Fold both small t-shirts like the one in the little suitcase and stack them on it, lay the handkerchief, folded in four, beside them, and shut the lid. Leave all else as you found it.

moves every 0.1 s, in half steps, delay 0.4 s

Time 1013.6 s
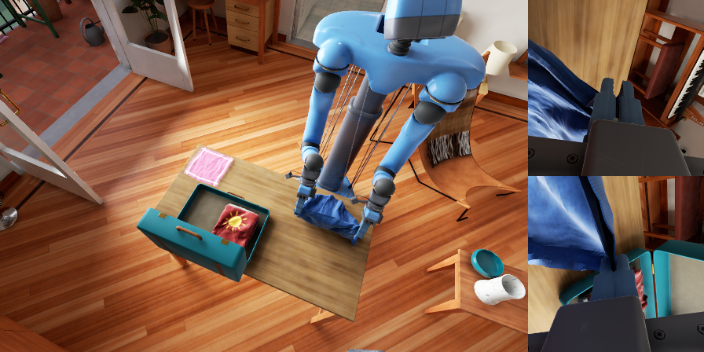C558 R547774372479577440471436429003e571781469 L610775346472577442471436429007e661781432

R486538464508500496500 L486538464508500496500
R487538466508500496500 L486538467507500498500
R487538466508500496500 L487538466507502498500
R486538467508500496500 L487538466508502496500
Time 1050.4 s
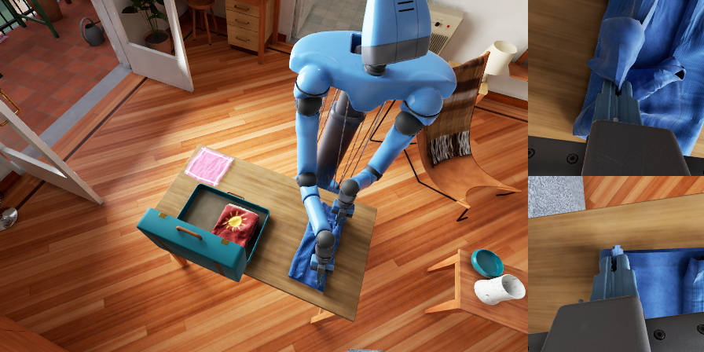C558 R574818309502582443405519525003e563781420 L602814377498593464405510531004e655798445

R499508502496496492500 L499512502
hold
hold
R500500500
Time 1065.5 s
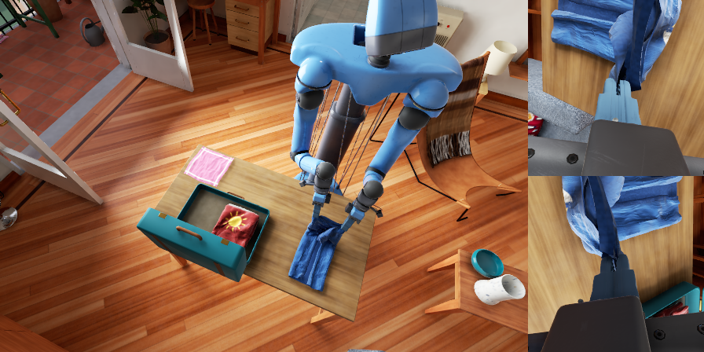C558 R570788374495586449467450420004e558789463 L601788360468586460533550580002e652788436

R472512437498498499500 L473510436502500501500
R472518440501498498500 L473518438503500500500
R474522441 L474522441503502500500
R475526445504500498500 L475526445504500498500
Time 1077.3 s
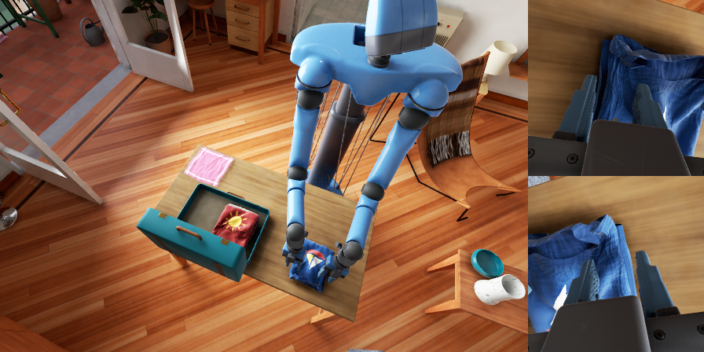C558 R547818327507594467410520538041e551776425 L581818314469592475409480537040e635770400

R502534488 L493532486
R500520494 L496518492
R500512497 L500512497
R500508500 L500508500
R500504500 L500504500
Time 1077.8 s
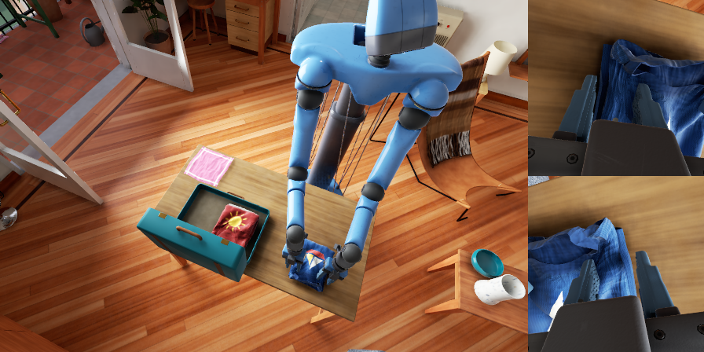C558 R547822325507594467410520537041e551775424 L580822313469592476410480537040e634769398

hold
hold
R500504500500500500495 L500502497500500500495
hold
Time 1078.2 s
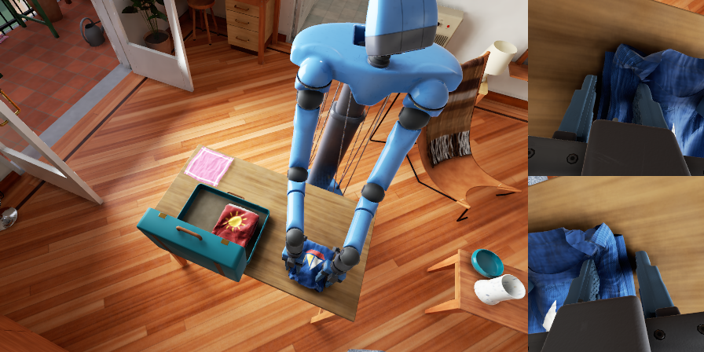C558 R547826324507594467409520537041e551775423 L579825311469592475410480537041e634768397

hold
hold
hold
R500502500500500500497 L500502500
hold
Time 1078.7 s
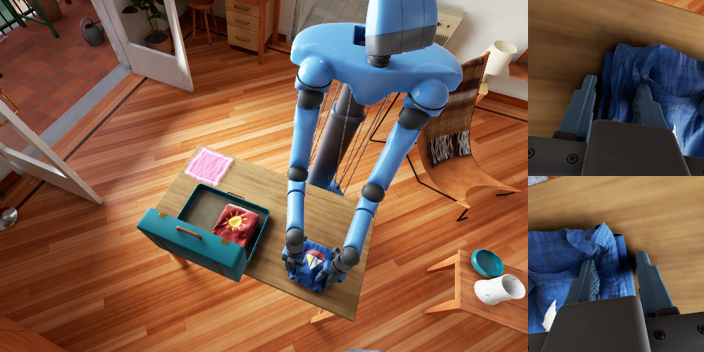C558 R547826324507594467409520537041e551775423 L579826311469592475410479538041e634768397

hold
R500502500500500500495 L500502500500500500494
hold
R501502498500500497493 L497502500500500503490
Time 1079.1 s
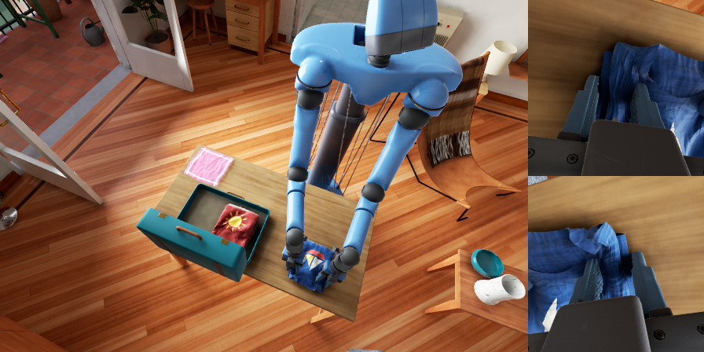C558 R547826324507594467409520537033e551775423 L579826311469592475410479537036e634768397

R504500498498500496500 L497500500500500503490
R503502500497502497495 L499502502500500503497
R501502498497502497500 L496502502500500503500
R503502500497500497493 L496502502500500503492
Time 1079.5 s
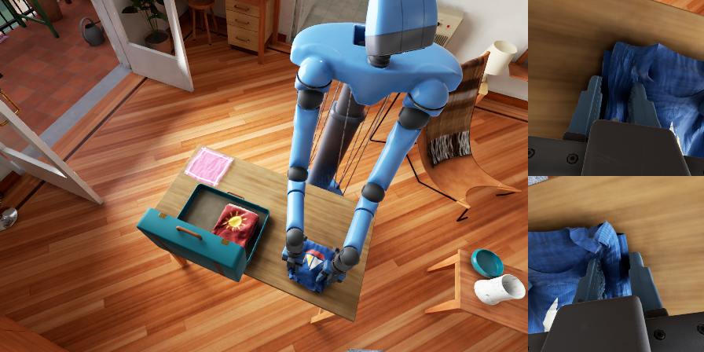C558 R547826324507594467410520537029e551775423 L579826311469592475410479537030e634768397

R503502500497500497500 L495502503500498503500
R501502498497500497494 L496504502500498503495
R504502498497500497494 L496504502499500504495
L497504503
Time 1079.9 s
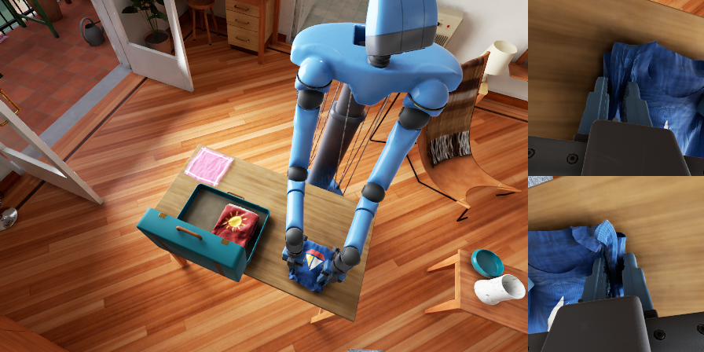C558 R548826324510593465410524538017e551776424 L578825311466591475410477537018e634768397

R503506500500500497500 L496504502500500503500
R504506498498500496500 L493504502
L496504502502500501500
hold
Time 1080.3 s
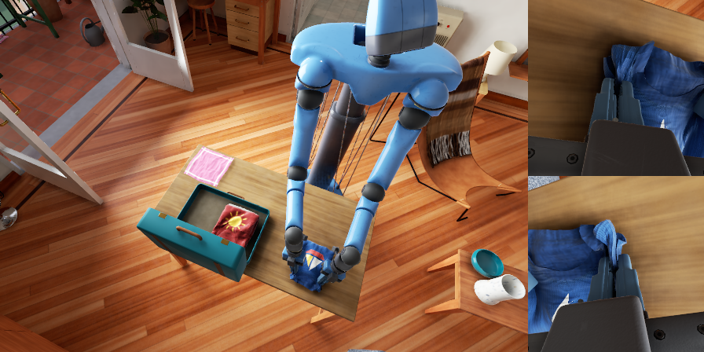C558 R549825324512592462411527537007e551776425 L577825312464590475411474537006e635769398

hold
hold
hold
R502488504497500500500 L502488507499500502500
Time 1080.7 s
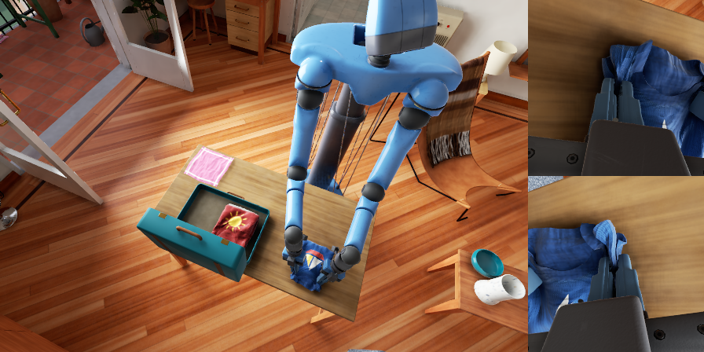C558 R549825324513591461411529537007e551777426 L577825312462589475411473537006e635769398

R502472510496502502500 L504470511496498502500
R504464511495502503500 L505462512493496502490
R504458511492500504500 L506460515495496503500
R506456515493500502500 L506458518495498503500
R506456518493500502500 L507456519495498503500
R508456522490500502500 L509456526493494502500
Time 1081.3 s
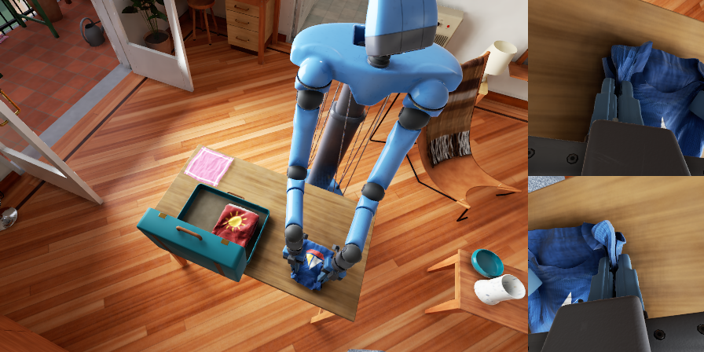C558 R550823325512591459411528537007e551778428 L577822313462589473411473536006e636771400

R511454527489500504500 L511454530490492502500
R511450533489500504500 L512450536489494504500
R513448534488500505500 L513448540490494505500
R513448534488498505500 L515450541492492504500
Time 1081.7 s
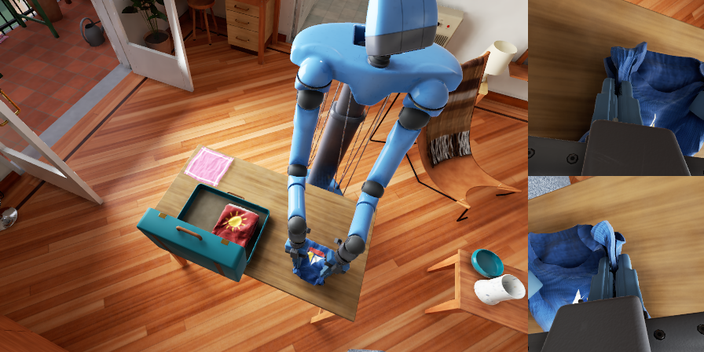C558 R551813328510588454411528535007e552780432 L579813317461586468411472535005e638775406

R511452533489498504500 L514454536492492504500
R506472521 L508472522
R502492504497500500500
L498500499500500500500
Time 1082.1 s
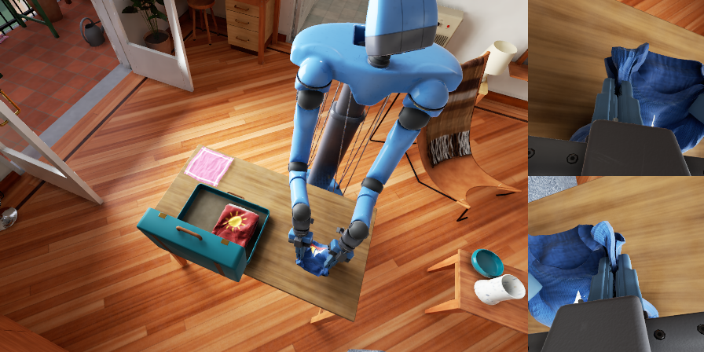C558 R553802335507584446410528533007e554784440 L582802325461582459409473533005e641781414

hold
hold
hold
hold
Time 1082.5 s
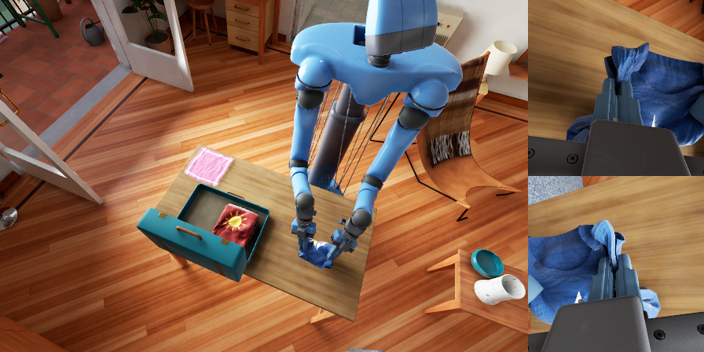C558 R555795339506581442409529531007e554785444 L584795330461580455409472530005e643783419

hold
hold
hold
hold
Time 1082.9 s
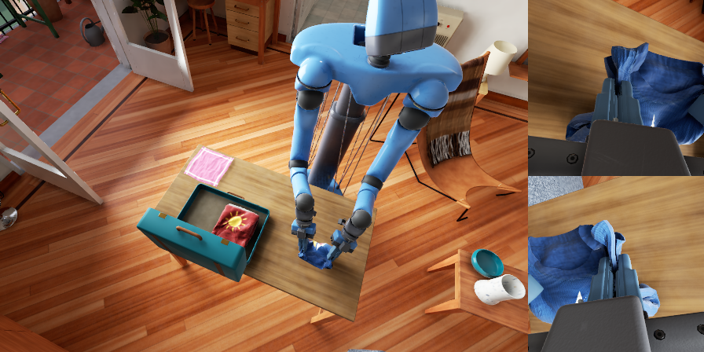C558 R555796339506581442409529531007e554785444 L584796330461580455409473530005e643783419

hold
hold
hold
hold
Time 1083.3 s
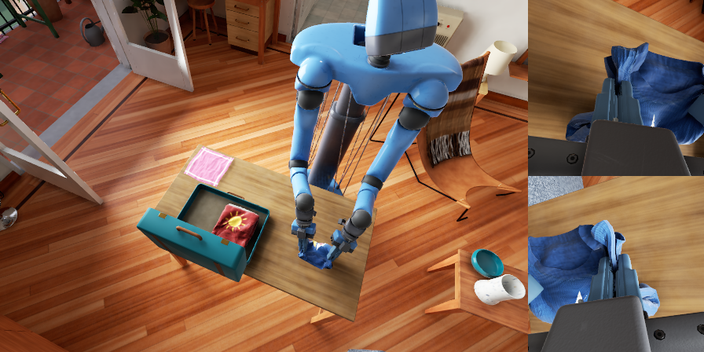C558 R555796339506581442409529531007e554785444 L583796330461580455409473530005e643783419

R505482512497498500500 L507482514496496502500
R511464525493496502500 L512464529493492502500
R513456532490496502500 L513456537493492502500
R511456530490496502500 L513456537493492502500
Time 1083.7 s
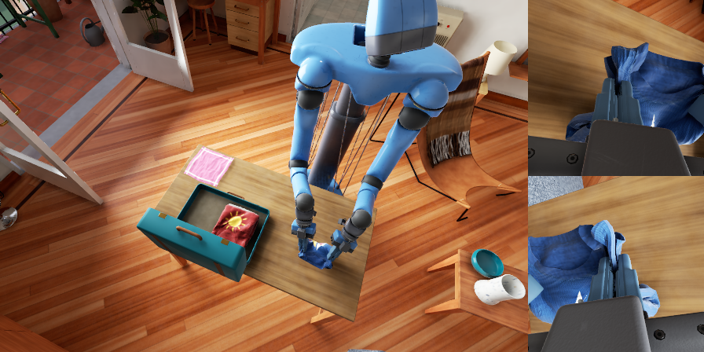C558 R555796339506581442409529531007e554785444 L584796330461580455409473530005e643783419

R511458527490496502500 L513460534493490502500
R512460526490498502500 L514460533493490502500
R512458526490498502500 L514460533490492502500
R511462525492496504500 L513462532493492502500
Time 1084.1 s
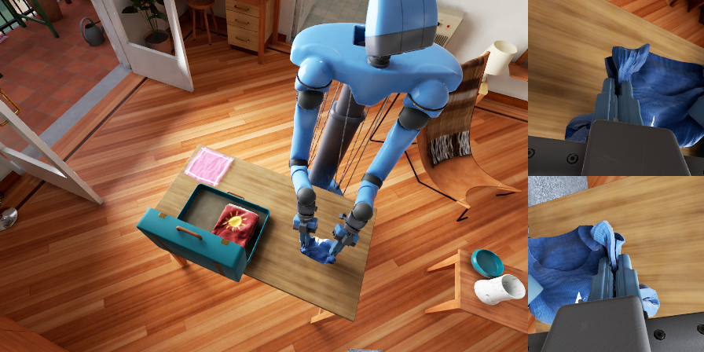C558 R557789343506578438408529527007e555786447 L586789335462578450408473528005e644784423

R507476516 L507476519496494502500
hold
hold
L500500497
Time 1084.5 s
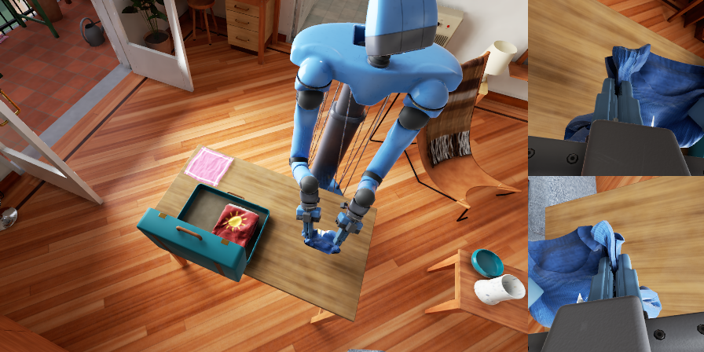C558 R559780349506574433407529523007e556787451 L589780342464574442407473523005e646786428

hold
hold
hold
L502498501
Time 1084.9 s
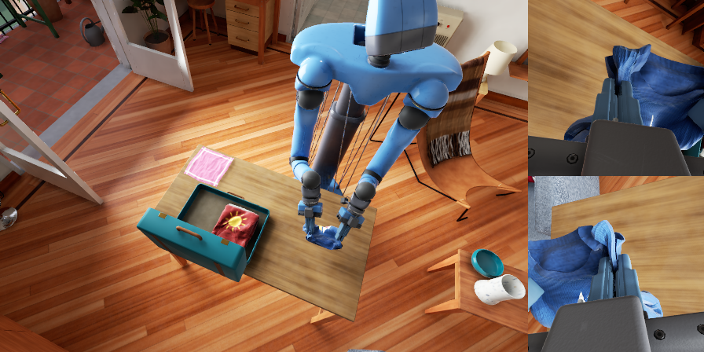C558 R560777352506573431407528522007e556787452 L590777345465572440406472521005e646786429

R500498500
hold
hold
hold
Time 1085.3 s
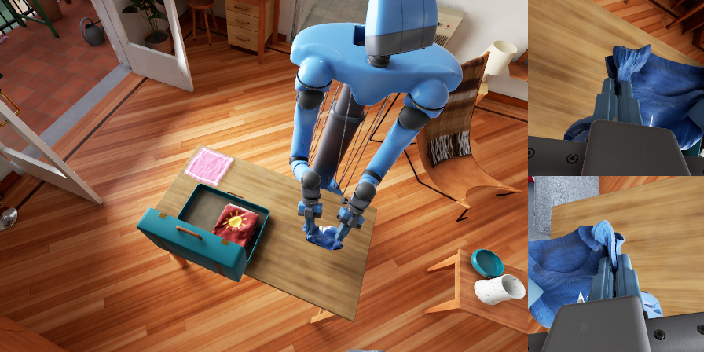C558 R560777351506573431407528522007e556787452 L590777345465572440406472521005e646786429

hold
hold
R500492500e499494502 L500492500e498492499
R500478500e499480502 L500476500e498478499
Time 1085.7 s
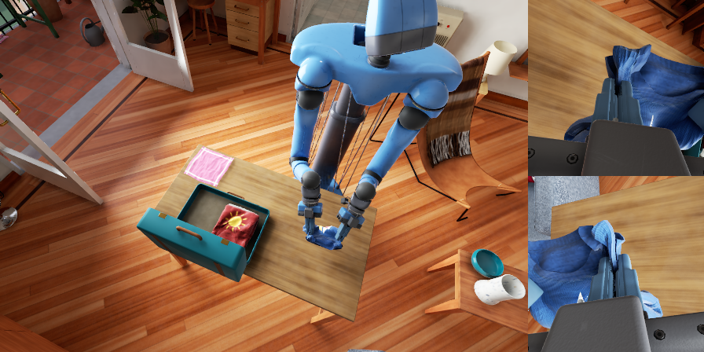C558 R560777351506573431407528522007e556787451 L590777345465572440406472521005e646786429

R500464500e499466502 L499462502e498464499
R500458503e499460502 L500458503e500458500
R500462503e499462504 L502464501e502462501
R500476500e499474504 L502478501e502474501
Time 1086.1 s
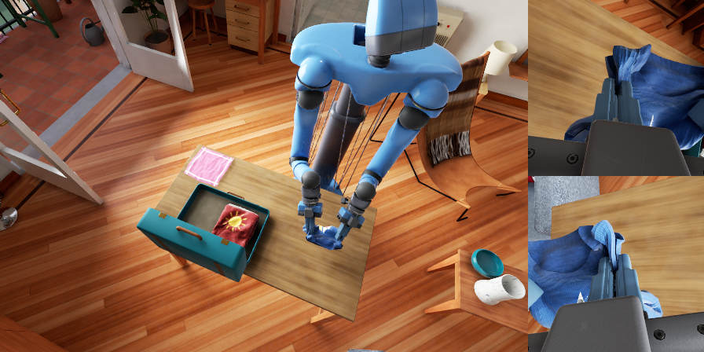C558 R560776351506573431407528522007e556787451 L590776345465572440406472521005e646786429

hold
hold
hold
hold
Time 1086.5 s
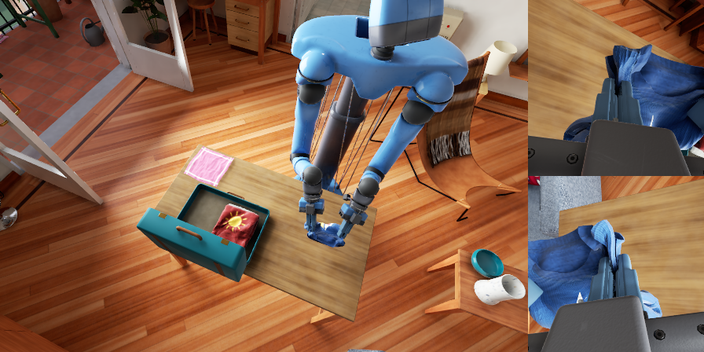C558 R560768352506572431407528522007e556779451 L590768345465572440406472521005e646777429

L500498500
hold
hold
hold
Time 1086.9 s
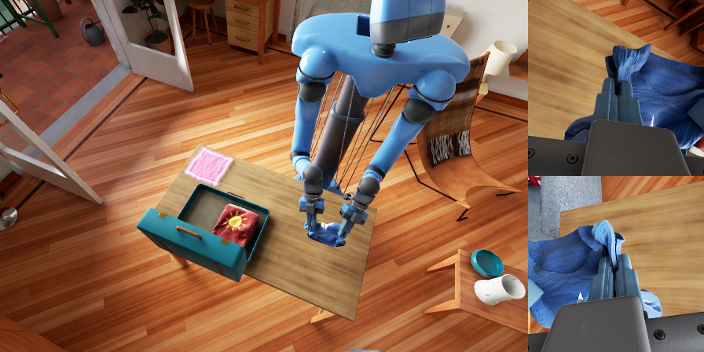C558 R560767351506573431407528522007e556777452 L590767345465572440406472521005e646776429

hold
hold
hold
hold
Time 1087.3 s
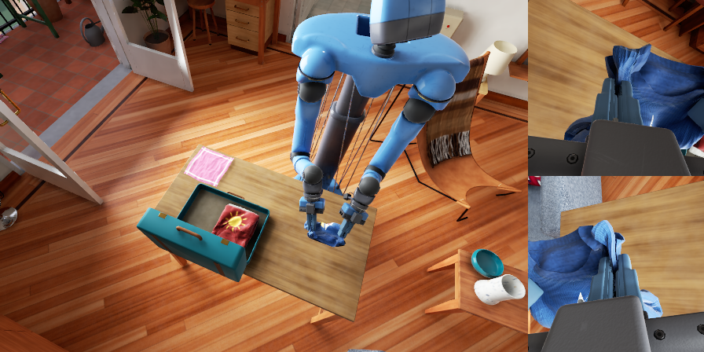C558 R560767351506573431407528522007e556777452 L590767345465572440406472521005e646776429

B500498499
B500492498
B499484495
B498475493
B498467490
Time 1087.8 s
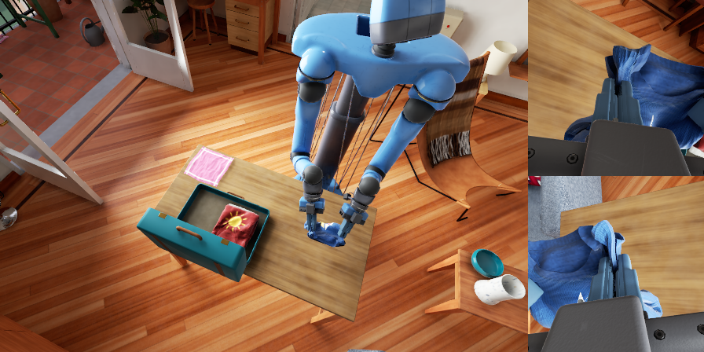C558 R560767351506573431407528522007e556777451 L590767345465572440406472521005e646776429

B498460489
B497455487
B497451485
B497448484
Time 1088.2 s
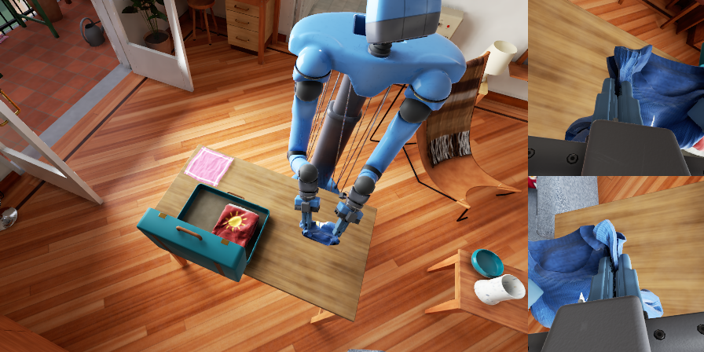C558 R553767354505573432407528523007e549777454 L583767347464572441407472523005e639776431

B496445484
B496444484
R500498503498500499500 B496444483
B496446483
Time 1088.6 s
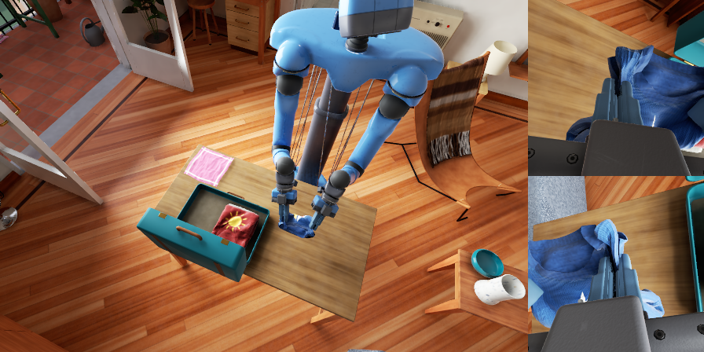C558 R528767362502573431408528527007e529777462 L557767354462572442408472526005e618776435

R502500501 B497448485
B497452486
B497458487
B498464489
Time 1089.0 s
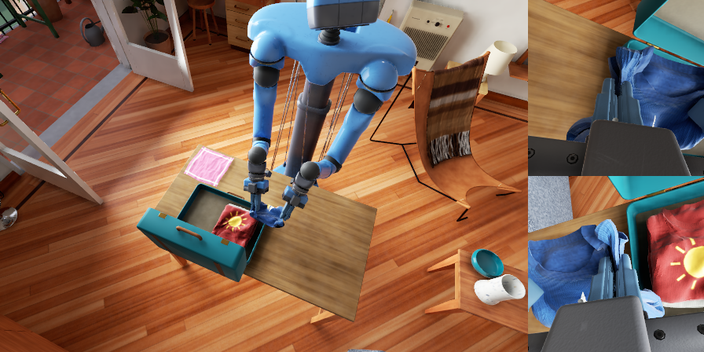C558 R498767374499572431409529531007e505777474 L527767364459572444409473531005e592776442

B499470491
B499478493
B499486496
hold
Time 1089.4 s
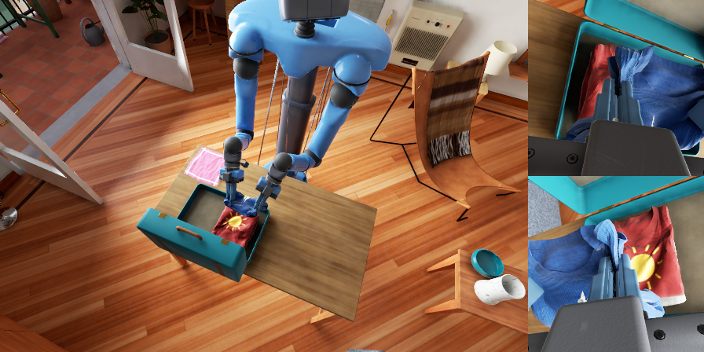C558 R472767386496572431411529535007e484777486 L500767375457572446410473535005e569776450

hold
hold
hold
hold
